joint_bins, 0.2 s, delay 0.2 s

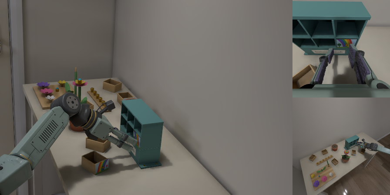R joints 59 81 -77 121 -132 68 50, 833 50 77, 80 20 -57, 24 -97 0, 44. Torso joints 568. Base. Camera 645 -1154 746, 18 90 -39, 98 -16 8

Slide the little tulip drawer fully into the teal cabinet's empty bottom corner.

141 131 133 120 179 112 71 162 128 128 128 128
